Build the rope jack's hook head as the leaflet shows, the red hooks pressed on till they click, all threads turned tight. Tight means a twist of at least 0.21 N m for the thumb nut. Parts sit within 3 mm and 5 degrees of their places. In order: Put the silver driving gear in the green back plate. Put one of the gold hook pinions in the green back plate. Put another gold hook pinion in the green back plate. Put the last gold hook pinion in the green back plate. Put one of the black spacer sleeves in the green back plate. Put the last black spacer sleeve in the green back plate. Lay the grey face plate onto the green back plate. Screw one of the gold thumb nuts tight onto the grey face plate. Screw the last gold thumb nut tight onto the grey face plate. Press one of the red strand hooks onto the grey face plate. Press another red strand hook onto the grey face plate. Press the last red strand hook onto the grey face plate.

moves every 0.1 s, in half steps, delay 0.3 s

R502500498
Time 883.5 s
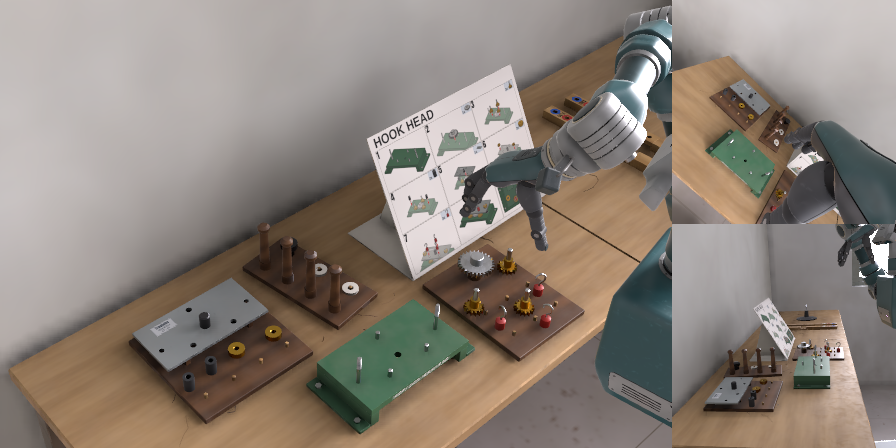C540 R561710499500600500422500563096t515488623i521606624m504606625r487607622l472604602e622670555

hold
Ri501500500r500489501l500498501
Ri502500500m501500500r500458494l502476507
Ri502500500m502500500r502437467l506446496
Rm502500500r503450448l507440468
Rl505462455
Rl501489465
Rl500500486
Ri500498501r500501495l500501494
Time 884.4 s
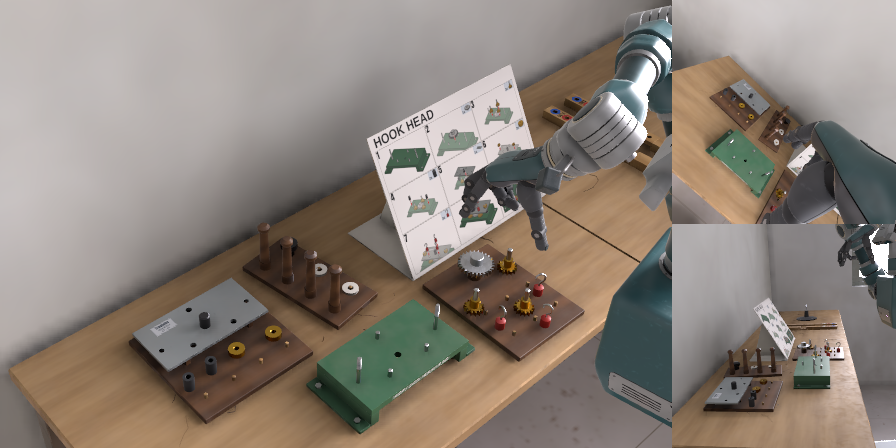C540 R561711499500600500422500563096t515488623i523605624m506606625r489542590l477549597e622670555

R500496504t500506501i500491501m500494500
R503488514t500511501i500486501m500488500
R507502534500498500500t500512501i501488500m500488500
R511530557500496500500t500513500i501490500m500488500
R512556573500494500500t500512500i500489500m500488500
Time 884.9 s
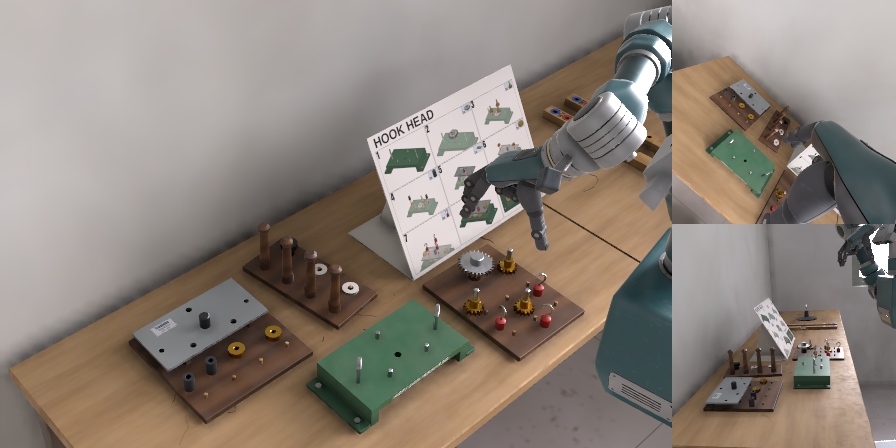C540 R561710499500600500422500563096t515489623i523602625m506605625r490540567l478538560e622670555

R514570577500494500500t500512500i500496500m500488500
R514576575500494500500t500506500i500496500m500495500e524538578
R512576573500494500500t500504500i500497500m500496500e528540574
R512574571500494500500t500505500i500495500r500500499l500501499
R512576571502494500500t500501500i500498500r500500499l500501500
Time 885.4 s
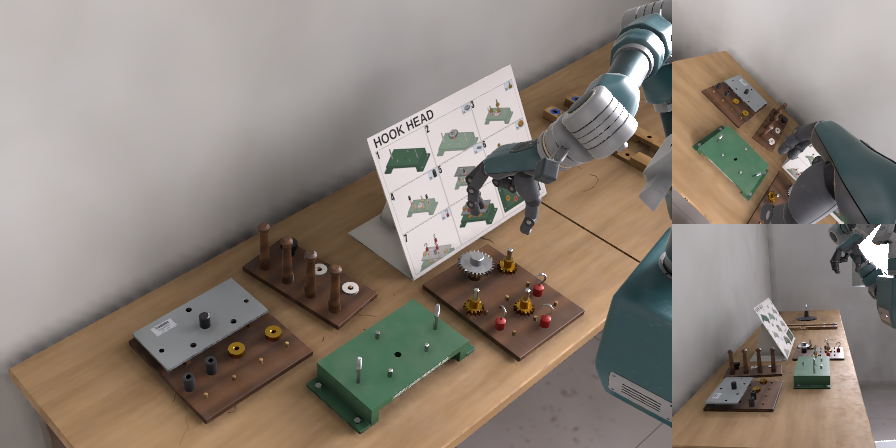C540 R563719515500600500420500560059t515509624i524583626m506584625r490540566l479539560e626676571

R512578573502494500500t500505500i500497500m500496500l500500499
R512576573500494500500t500499500i500501500m501500500r500500501l501500500
R512576573500492500500m500501500
R512576573502492500500e547568561
R512576573502494500500e554568554
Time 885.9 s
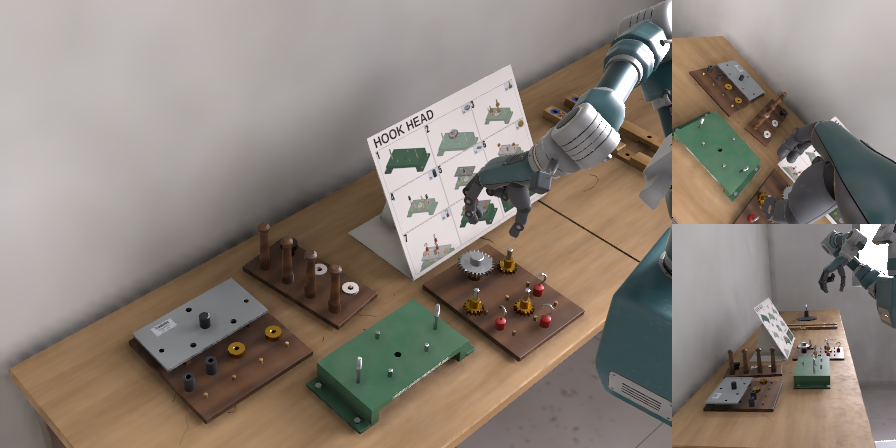C540 R566740535500600500417500555050t515515624i524579626m506580625r490540566l478539559e633689590

R512576573500494500500e560572549
R512576573500494500500
R512576573500494500500
R512576573502494502500
R512576573502494502500
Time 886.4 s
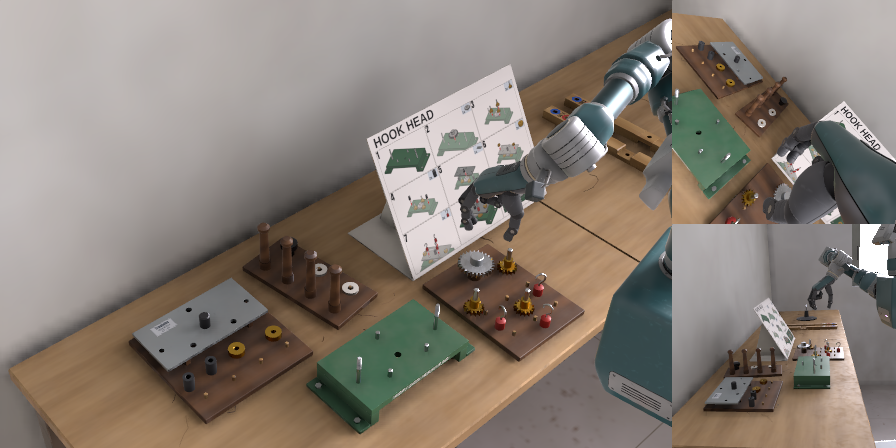C540 R569758553500600500414500550051t515514624i524580626m506581625r490540566l479539559e645707605

R512576573500494500500
R512578573500494500500
R511578567500494500500e560554501
R511576559502496502500e546542496
R507564542502496502500
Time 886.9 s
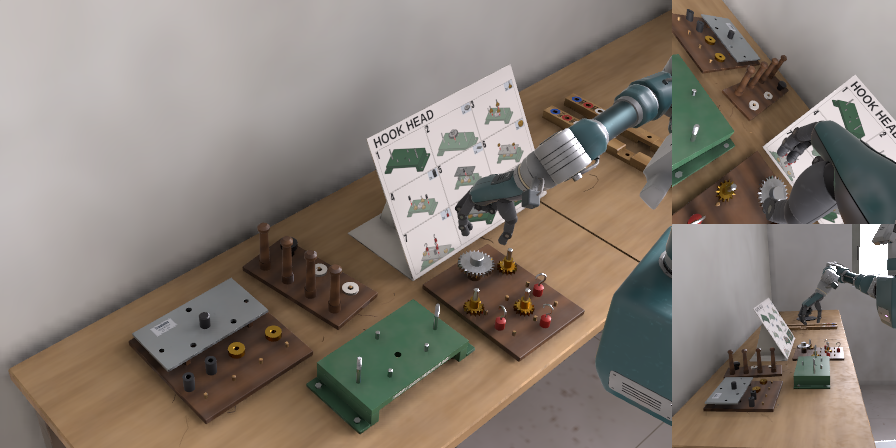C540 R572780575500600500411500545051t515514624i524580626m506581625r490540566l479539559e662726612

R504546522
R500526506
R500512500500500500500
hold
R500500498
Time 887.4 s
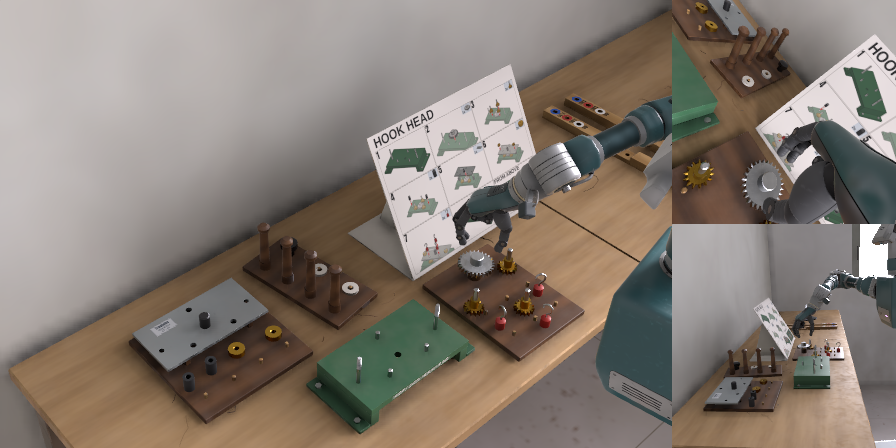C540 R574797588500600500409500541051t515514624i524580626m506581625r490540566l479539559e672736612

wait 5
R500498496
R500498494
hold
hold
R502500498
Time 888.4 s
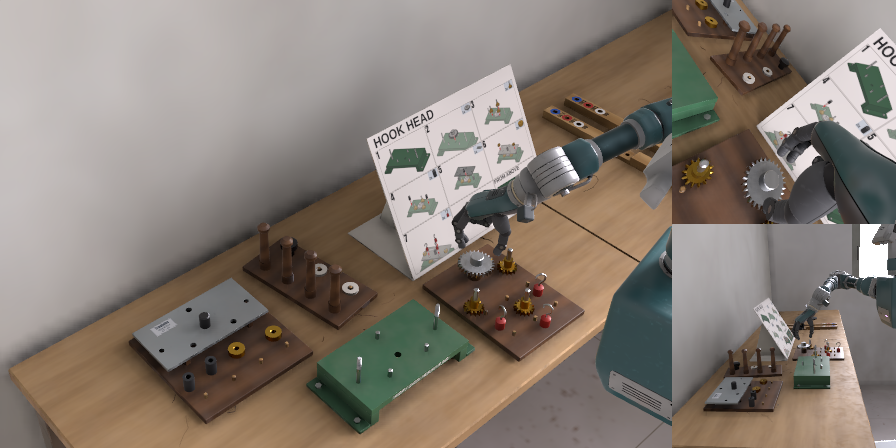C540 R574799589500600500409500541051t515514624i524580626m506581625r490540566l479539559e672737612

R500506500
R500514502
R498516504
R500514502
R500508500
hold
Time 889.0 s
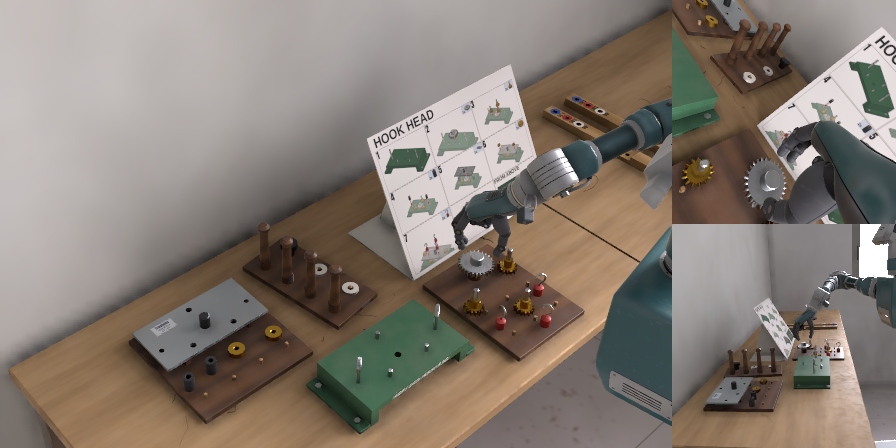C540 R574801589500600500409500541051t515514624i524580626m506581625r490540566l479539559e672738612

hold
hold
R500506496t500505500i500495500m500495500
R500514496
R500518498t500505500i500495500m500495500
R500518498t500504500i500494500m500495500
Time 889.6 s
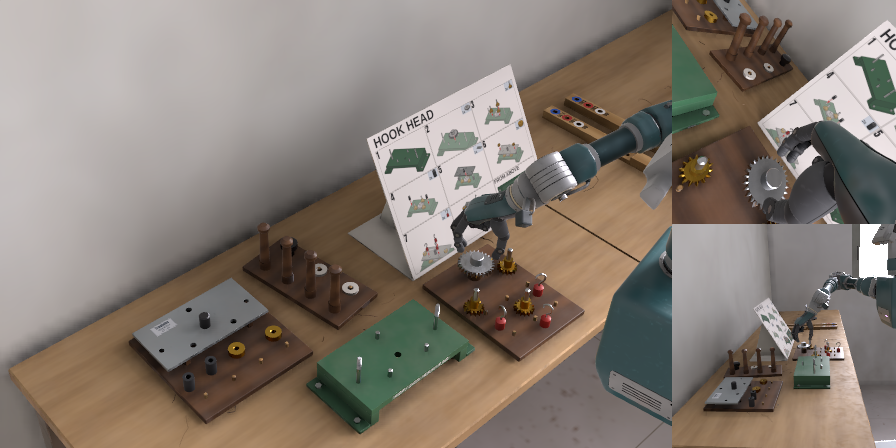C540 R574803590500600500409500541051t515514624i524580626m506580625r490540566l479539559e672738612

R500516498t500504500i500494500m500495500
R500512498t500504500i500494500m500495500
Rt500504500i500494500m500495500
Rt500504500i500494500m500495500
Rt500504500i500494500m500495500
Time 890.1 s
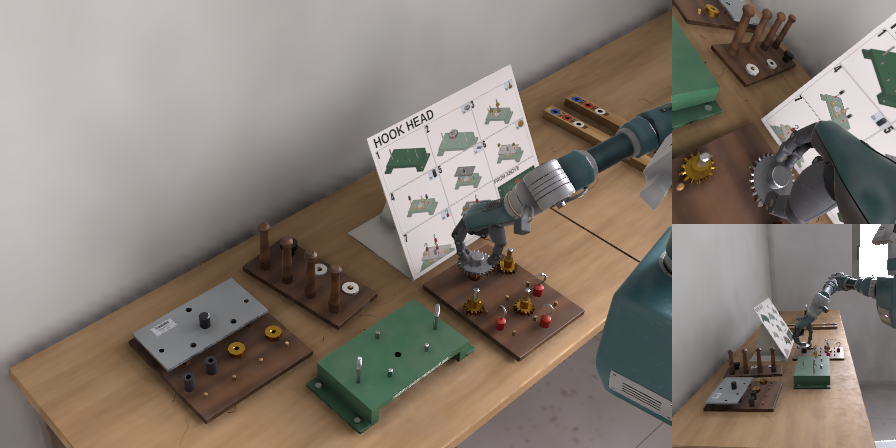C540 R574807590500600500409500541035t515521624i524571626m506572625r490540566l479539559e671740613

Rt500505500i500494500m500495500
Rt500505500i500498500m500495500
Rt500505500m501500500
Rt500504499i499495499m500498499r500500499
Rt500510497i499491497m500494497r500500497l500500498
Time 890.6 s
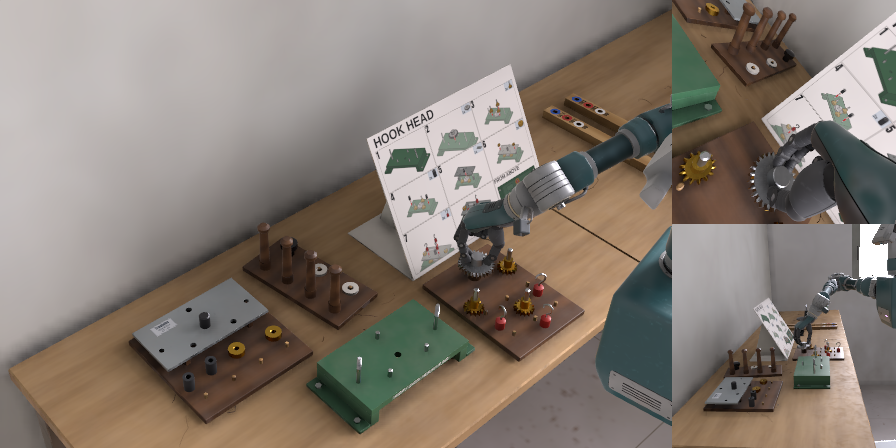C540 R574808590500600500409500541021t515527625i524563626m506565626r490540566l479539559e671740613

Rt501517494i498488496m499490496
Rt502518494r500500497l500500497
Rt502519495i498489497m500491497r500500497
R500486498r500500497l501501498
R500470498r500500497l501501498
R500444496t502518494r500500497l500501498
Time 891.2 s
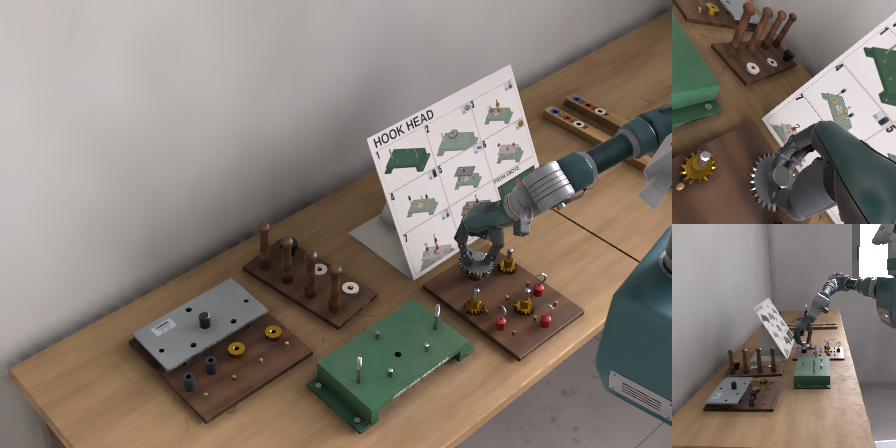C540 R574808590500600500409500541018t515529624i524561626m506563625r490540563l479539557e671740613

R493428492e502470496
R466428475502498500500i498489496m499491496r500501497l500500498e462460503
R436444457e420458508
R413466445500496500500l500501498e392466506
R409482439r499501499e384472499
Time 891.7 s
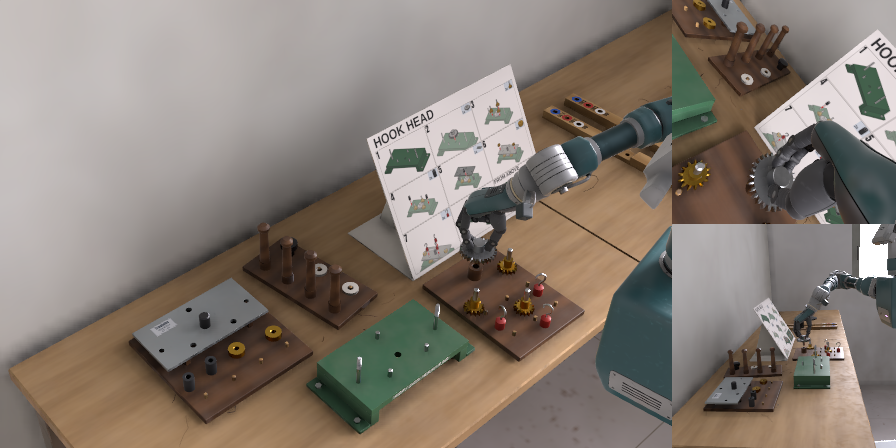C540 R573797589500600500409500541018t515529624i524561626m506563626r491540559l479541554e672737612

R412490433500496500500e381480491
R420494426e386484485
R427494417500496502500r500502499e392484476
R435494411
R446494404500496502500
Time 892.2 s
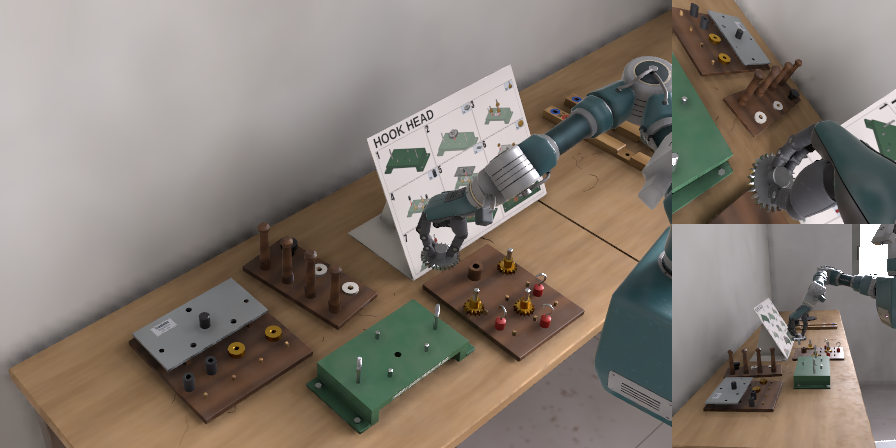C540 R551790574501600500407501538018t515529624i525561626m506563625r490541557l478542551e644728613

R458496399500496500500
R470498394500496500500
R476502394
R478516401500498502500
R481528415500496502500
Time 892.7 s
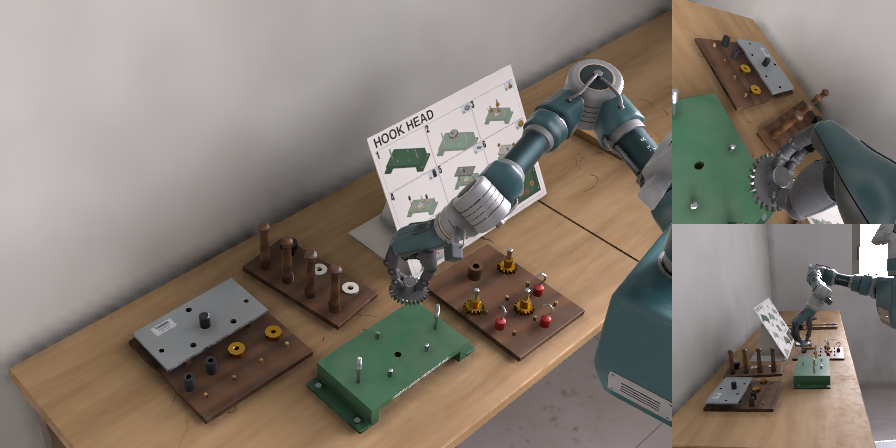C540 R536790551500600500406500535018t515529624i525561626m506563625r490543556l478542551e617725604

R490532447
R496526476
R501516492
R502508496
R502502496
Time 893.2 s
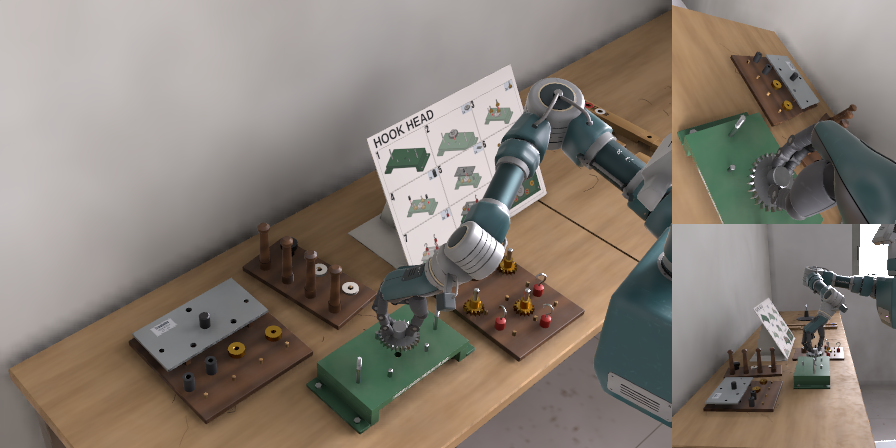C540 R531796531500600500406500533018t515529624i525561626m506563625r490543556l478542551e598727592

hold
R500498498
R500498498
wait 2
R502502500502500500500
R504506502
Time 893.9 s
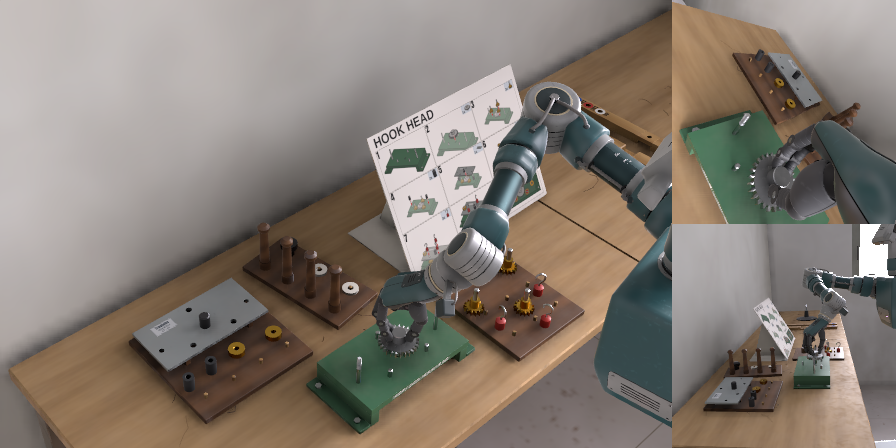C540 R531798530499600500406500533018t515529624i525561626m506563625r490543556l478542551e596729592

R504510502502500500500
R502512500
R500518498
R500524498
R500526498
R502522498
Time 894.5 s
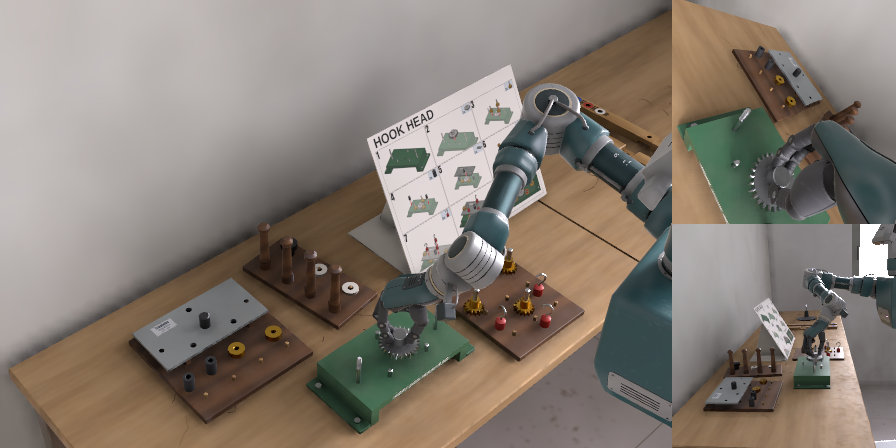C540 R532800531500600501406499533018t515529624i525561626m506563625r490543556l478542551e596730592

R502512498
hold
hold
hold
hold
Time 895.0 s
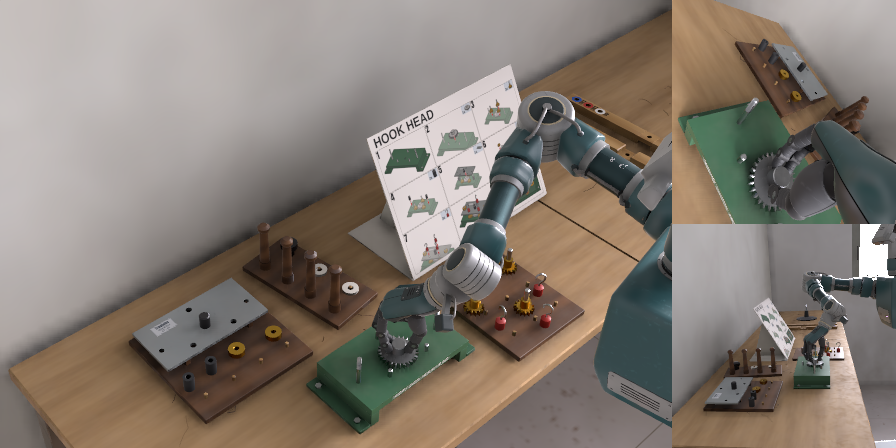C540 R532806531500600501406499533018t515529624i525561626m506563625r490543556l478542551e595734592

hold
hold
R502500498t503519494i497489496
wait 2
Rt502510497i499494498m500496498
Rt500499500i501500500m500499500
R500500498500502500500i500501500m500501500
Rt500498500i500501500m500501500
R502492498t500498500i500502500m500502500
R502484498500498498500t500498500i500503500m500503500
R500484498t500493500i499511499m500509500r500498504l500499501
Rt500488500i499514499m500513500r500499503l500498505
Ri500512500m501511500r500498507l500499504
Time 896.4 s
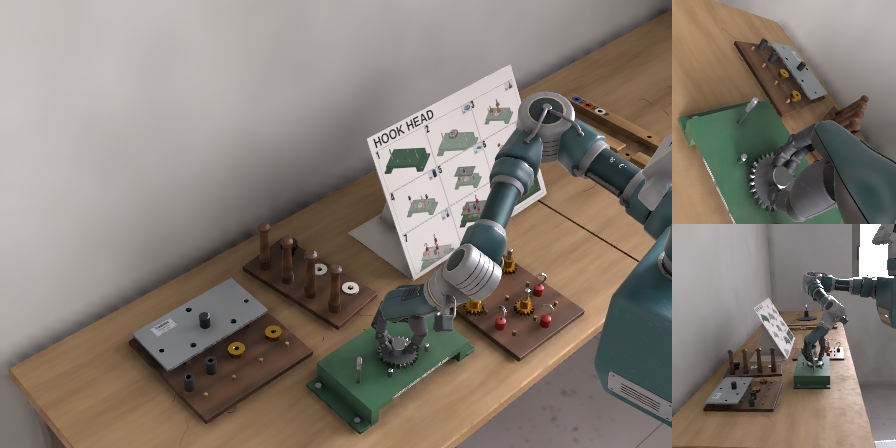C540 R532806531500600501406499534023t515526624i525564626m506565625r490543556l478542551e595734592

Rt500494500i500506500
Rr500500504l500500502
Rr500500502
R502492498r500500502e500486500
R502476498l501500502e500472500
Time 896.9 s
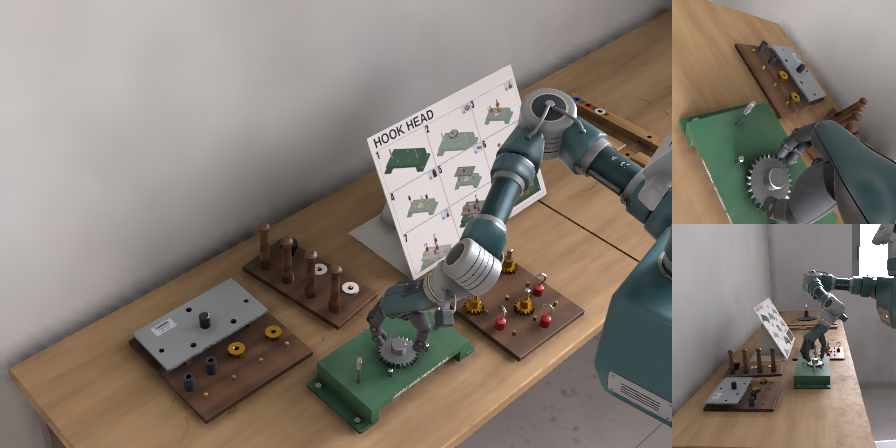C540 R532804531500600501405500533049t515515624i524579626m506579626r490541563l478540555e596733592

R500460496e500458500
R500450496r500500501e502454500
R500448498l500499501e504454502
R502454498e502460502
R500458498e500460502
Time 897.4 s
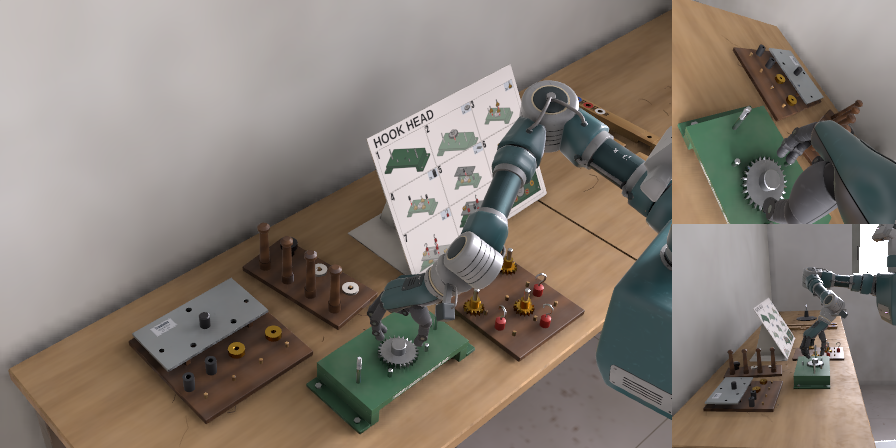C540 R532799531500600501405500533050t515514624i524579625m507579625r490541565l479540558e596727592

R500458496e500456502
R500456496e500456500
R502458496e500460502
R502462498e500462502
R500472498e498468500
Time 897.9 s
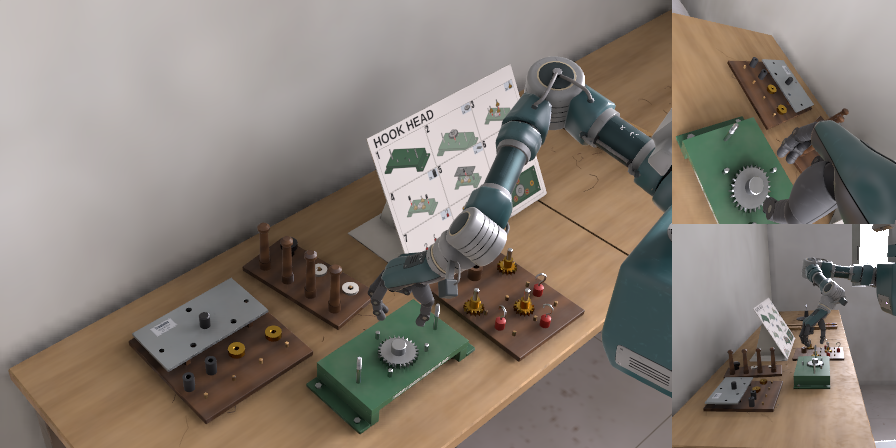C540 R532788531500600501405500533050t515514624i524579625m507579625r490541566l478539559e596715592

hold
hold
hold
hold
hold
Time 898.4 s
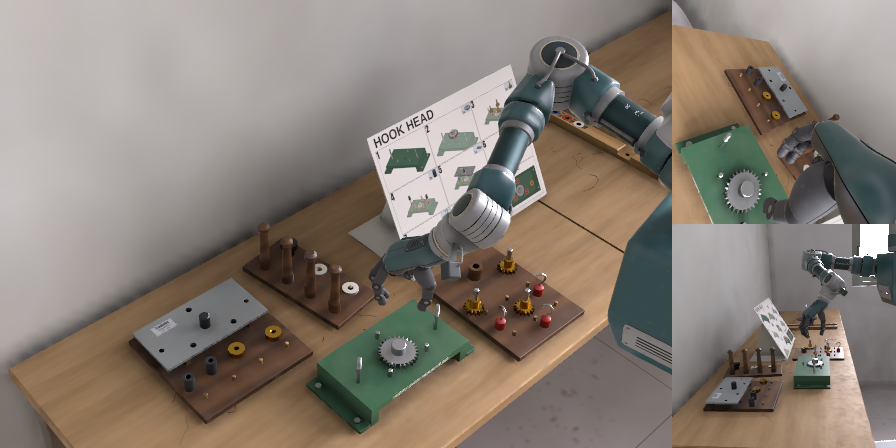C540 R532779531500600501405500533050t515514624i524579625m507579625r490541566l478539559e596707592

R506486504
R515476513
R535480535
R555494556
R568510571
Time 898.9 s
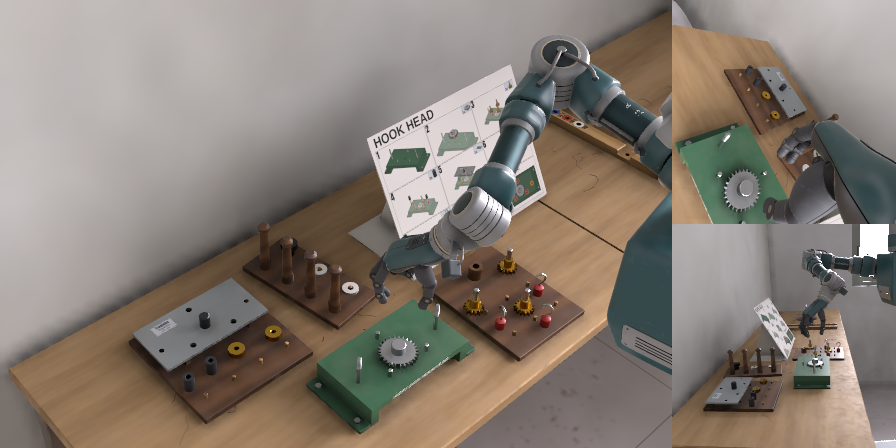C540 R532778532500600501405500533050t515514624i524579625m507579625r490541566l478539559e596706592

R570522575
R570526573498500500500
R570528573
R570528573e611512539
R570528573
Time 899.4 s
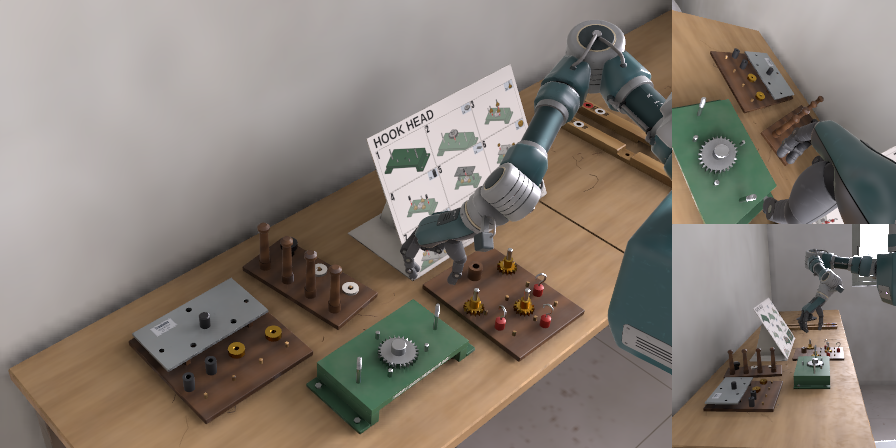C540 R548779548500600500405500533050t515514624i524579625m507579625r490541566l478539559e614706604

R570528573
R570530573
R570528573
R570528573
R568530571e633536484
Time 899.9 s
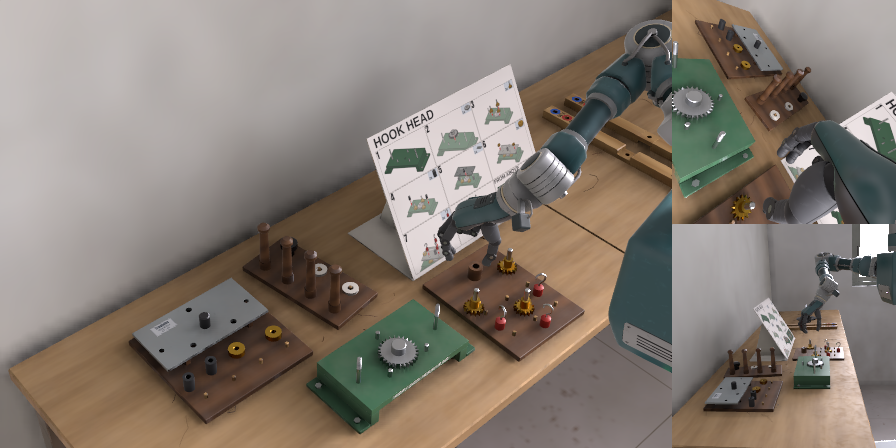C540 R566787568500600500405500533050t515514624i524579625m507579625r490541566l478539559e644711614

R566534571
R563538567
R555538558
R537536535
R517528517
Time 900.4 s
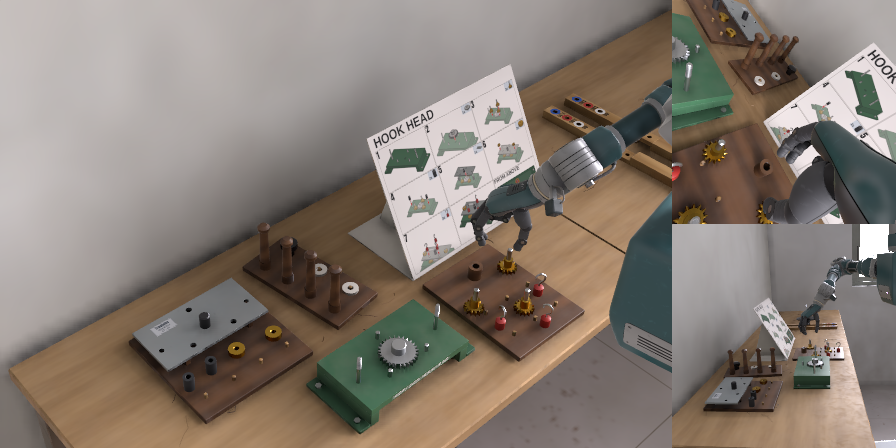C540 R584795588500600500405500533050t515514624i524579625m507579625r490541566l478539559e677719611

R506518506
R502508502
hold
hold
hold
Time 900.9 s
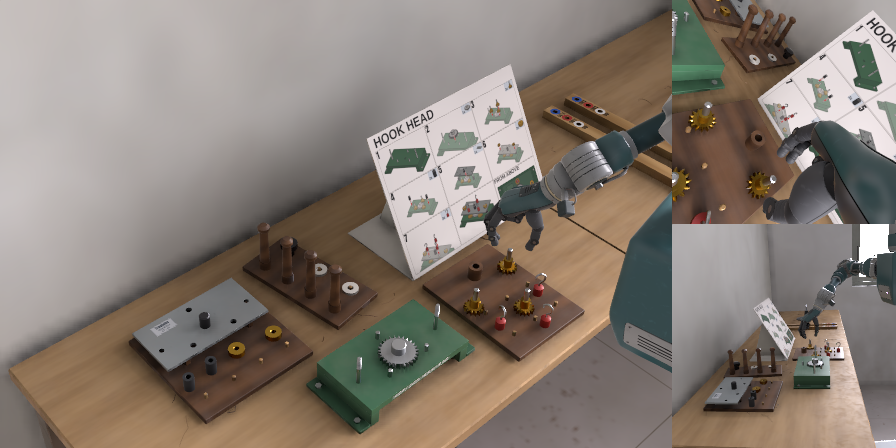C540 R591802595500600500405500532050t515514624i524579625m507579625r490541566l478539559e688721607

hold
hold
R500498496
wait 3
R498510498t500505500i500495500m500495500
R498522498
R500532498t500505500i500495500m500495500e494516500
R500536498t500504500i500495500m500495500e498524500
R500536498t500504500i500495500m500495500e492518503
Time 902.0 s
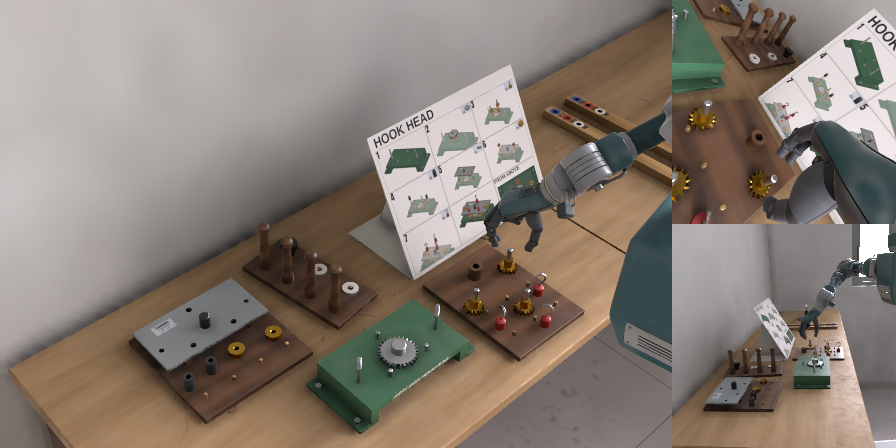C540 R591804595500600500405500533045t515516625i524577625m507577626r490541566l478539559e687722607

R500532498t500504500i500495500m500495500
R500526498t500504500i500495500m500495500
R500520496t500505500i500495500m500495500
R500510496t500505500i500495500m500494500
Rt500505500i500495500m500494500
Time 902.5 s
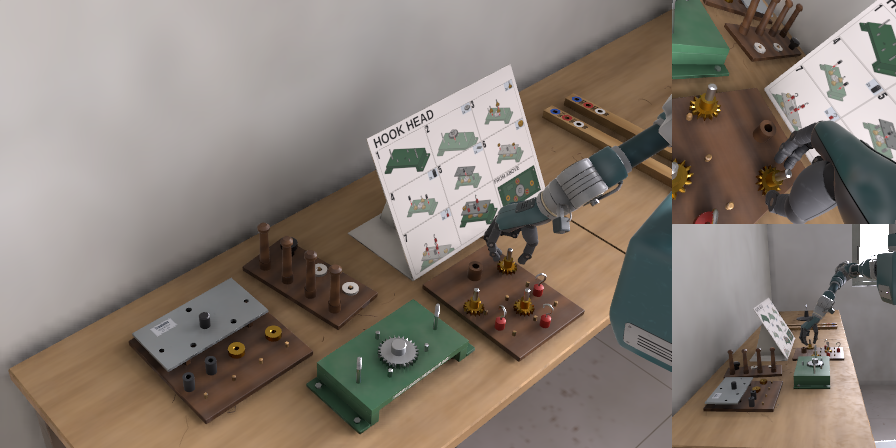C540 R590812595500600500406500533032t515522625i524570625m507569625r490541566l478539559e684726608

Rt500505500i500495500m500494500
Rt500505500i500495500m500494500
Rt500505500i500494500m500499500
Rt500501500i500494500
Ri500494500
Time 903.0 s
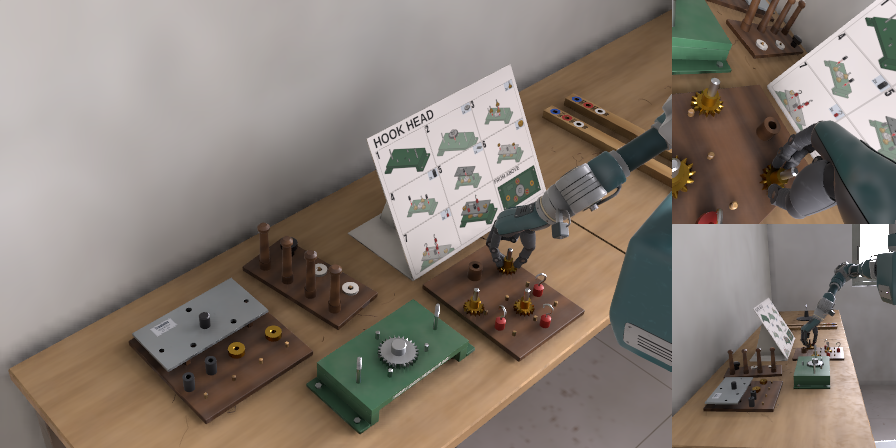C540 R590815595500600500406500533015t515530625i524561626m507560626r490541566l478539559e683727609

Rt500505499i499498499m500496499
Rt501512497i499497498m499494498r500500498l501500499
Rr500500497l501501497
R502496498t501512496i499495498m500494497
R500484498r500500497l501500497
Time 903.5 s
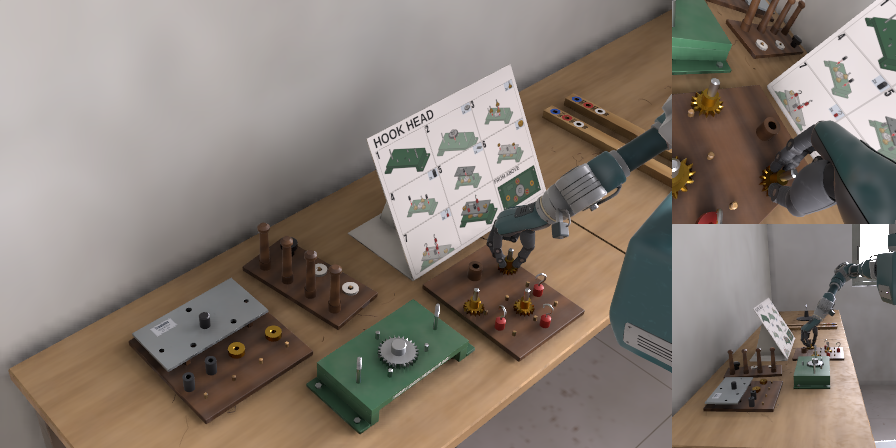C540 R590815595500600500406500533012t515531625i524556626m507559626r490541566l478539559e683727609

R498468496r500500497l500500498
R485448485500494500500t501510497l500500498
R468436470500488500500t501511497r500500497l500500498
R442440452500484500500t501513496i498494498m499493497l500501498
R425456436500482500500t501514496m499492497r500501497l500501498
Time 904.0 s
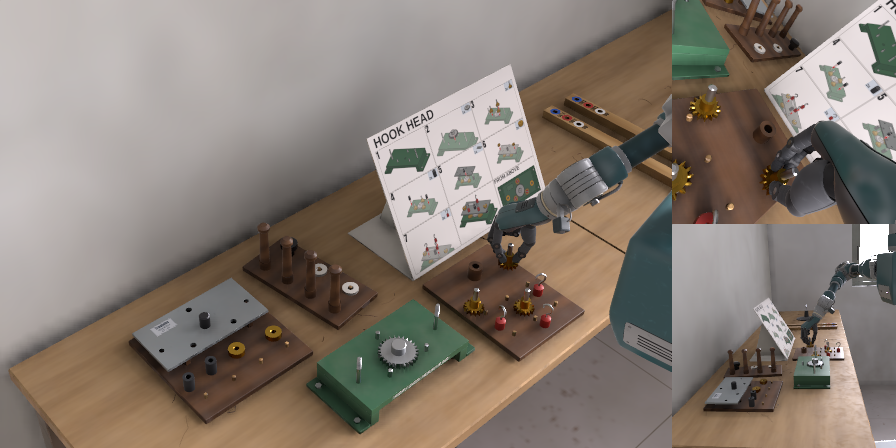C540 R590810595500600500405500533010t515533624i524557625m507559626r490541561l479540555e684726608

R416472426500480500500t501515495i498493497l500501498e396494526
R414480427500478500500r500501498e387490521
R414484427500476500500l500501499
R414484425500476500500t501514496r499501499
R414486425500478502500
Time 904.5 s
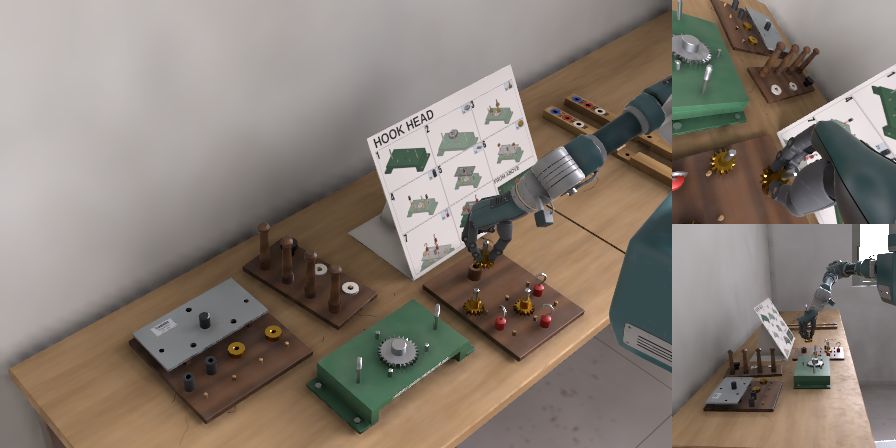C540 R573799581500600500401500517009t515533624i523556625m506559626r490541558l479541552e669723613

R412486425500478502500
R414486425500478502500e388488481
R414484427500478500500
R414488427500478500500
R414494425500478502500
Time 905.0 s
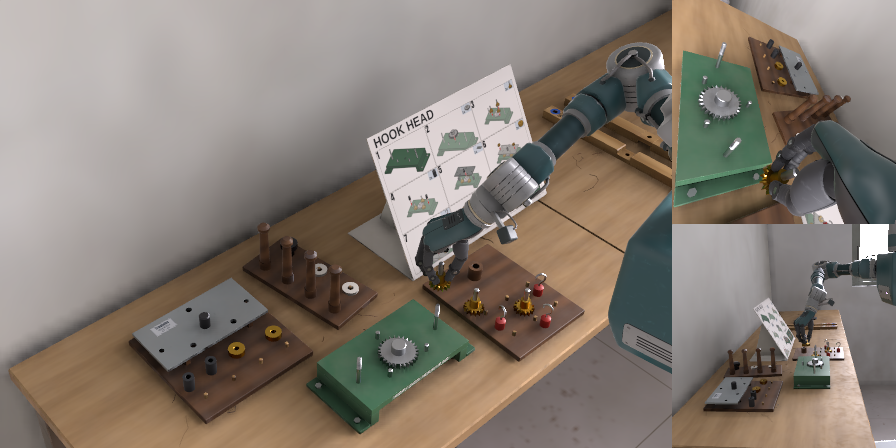C540 R552796564500600500400500498009t515533624i523556625m506559626r490542557l478542551e639722614

R418506430500480502500
R429518437500484502500
R455526459500490502500
R480526479500494502500
R496520494
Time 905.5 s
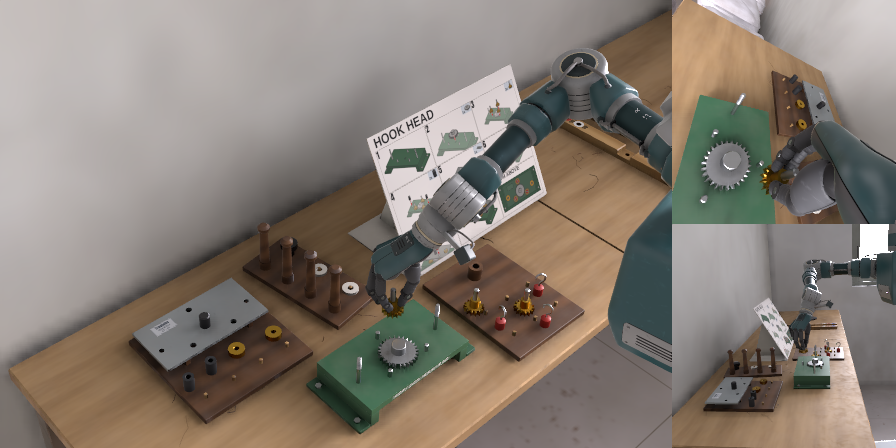C540 R528795544501600500403500477009t515533624i523556625m506559626r490542556l478542551e611720604

R500512496500498500500
hold
hold
hold
R502502498502510502500
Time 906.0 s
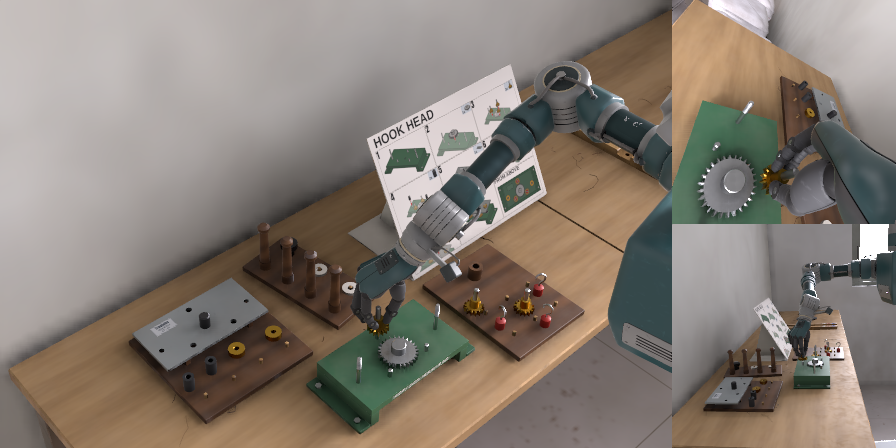C540 R523800540500600500404500473009t515533624i523556625m506559626r490542556l478542551e604724600

R502506498504520504500t500514496i499494498m500491496r500501499
R502506498504524504500
R500506498506522504500
R500508498504514504500
R502512496
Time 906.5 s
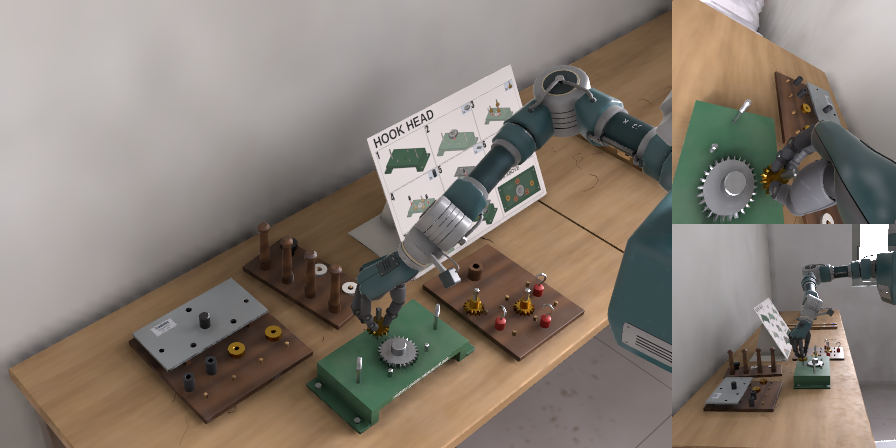C540 R523801540499600501402499479009t515533624i524556625m506559626r490542556l478542551e604726600

R502512498
R502514498
R500516498
R500516498
hold
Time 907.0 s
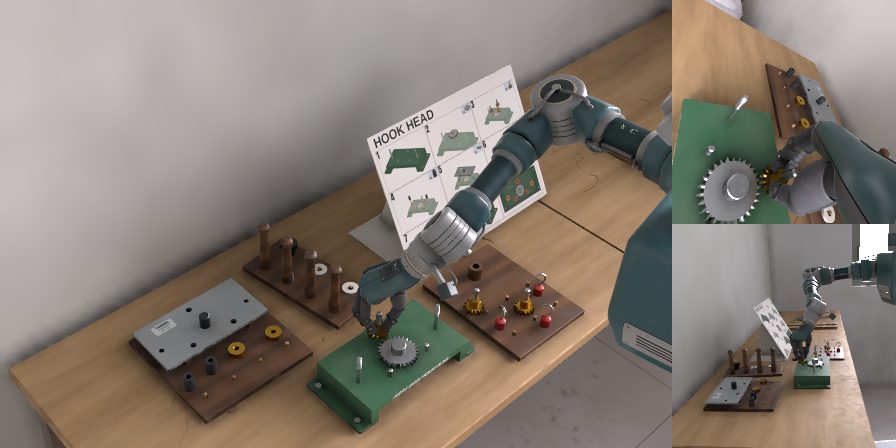C540 R523804541497600504401497490009t515533625i524556625m507559626r490543556l478542551e603730599

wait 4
R502500498
R502502498
hold
hold
R502502498500500498500t500507498i499497499m499495498
Rt500499500i500499500m500499500
R500502498500502500500i500501500m500501500
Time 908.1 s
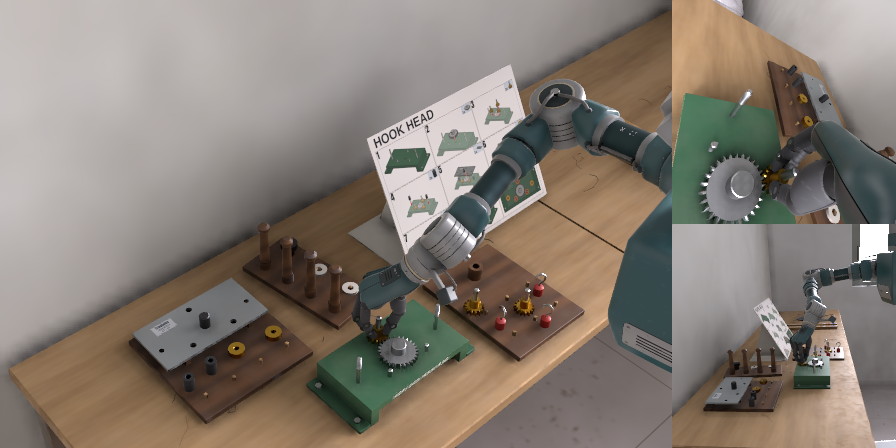C540 R523806541497600504401497490009t515533625i524556625m507559626r490543556l478542551e603732598

R500500498t500498500i500502500m500502500
R502488498t500498500i500503500m500502500
R502472498502498500500t500498500i500503500m500503500
R502448498t500493500i500509500m500508500r500499504l501498502
R506432500t500488500i500514500m500513499l501497503
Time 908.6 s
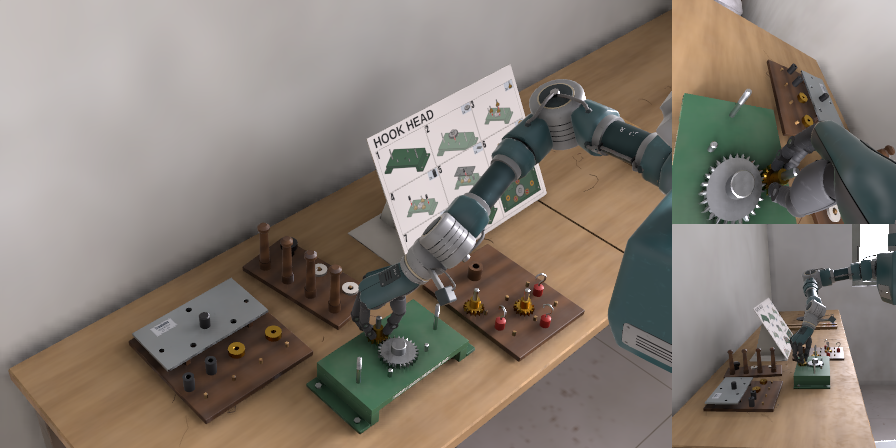C540 R523807541498600503400498490014t515531625i524558625m507561626r490543556l478542551e603732598

R533434515498500500500t500485500i500517500m500516499r500497504l500499504
R563450533498500498500t500490500r500499505l500499503e561458541
R584474548498500498500m500505500r500499505
R592496549498500498500r500500504l500500502
R594512551498500498500l501500502
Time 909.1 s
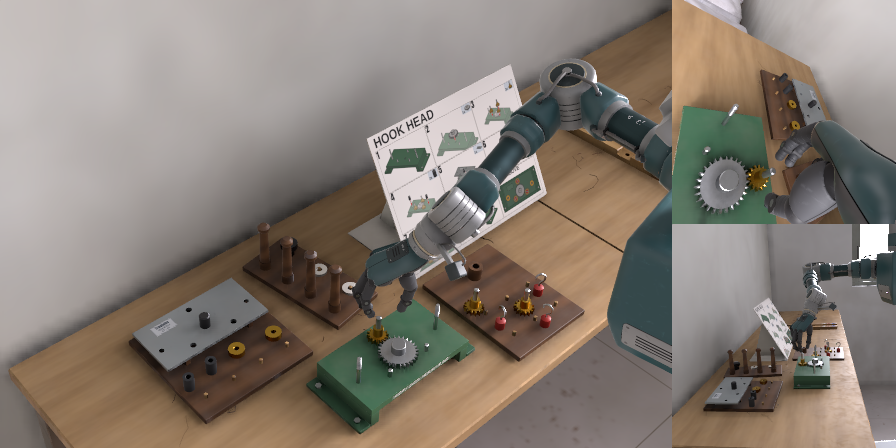C540 R526794542497600504401498489039t515519625i524573626m507574625r490541560l479539554e606723601

R592518551498500496500r500500502
R592522549r500500501l501500502
R590524547498500498500
R586528543498500498500
R575532540l500500501e593506503
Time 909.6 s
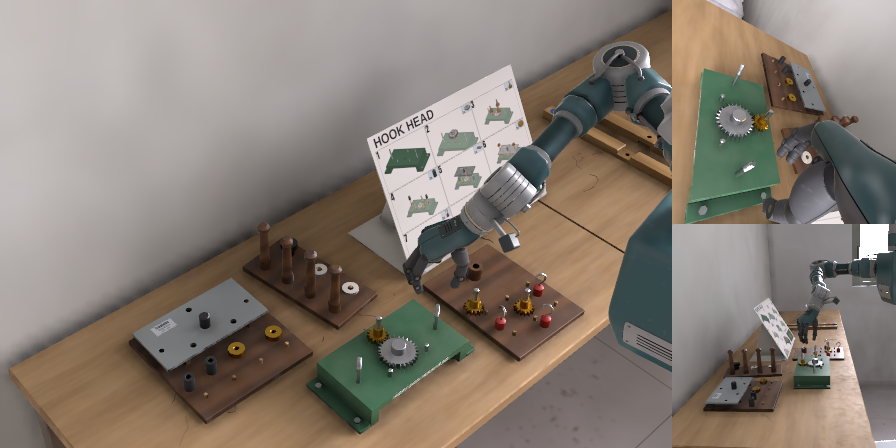C540 R552793557499600501401499490050t515514625i524579625m507579625r490540566l479539558e632721612

R550532526e562504501
R525526512
R508518503500500498500
R504508500
R502502498
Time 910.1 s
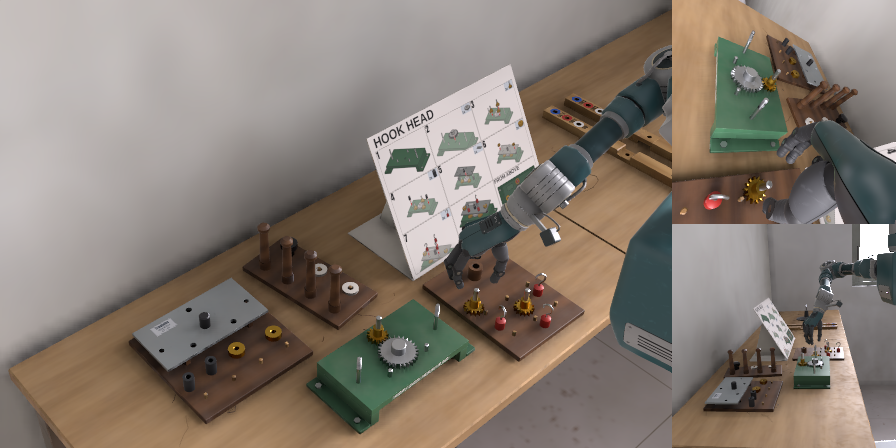C540 R570801567499600500401499490050t515514625i524579625m507579625r490540566l479539559e656723615

hold
hold
hold
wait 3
R498498496
hold
